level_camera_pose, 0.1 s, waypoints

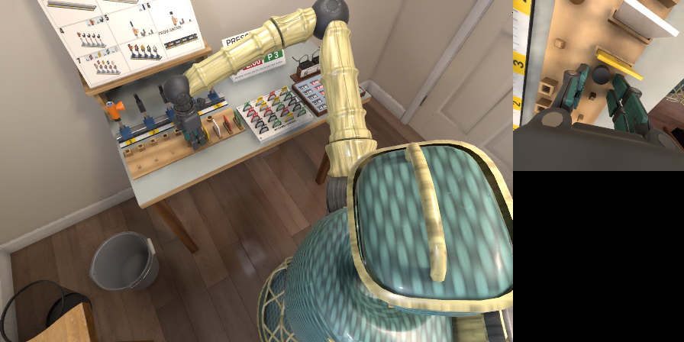R -235 795 613, -1 100 0, 63 1 -78, 43. Base. Camera 817, -1 86 51, 100 1 0
R441699403499600500563501422043 B500500500

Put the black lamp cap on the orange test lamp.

R441699403500600500564500423003 B501500500
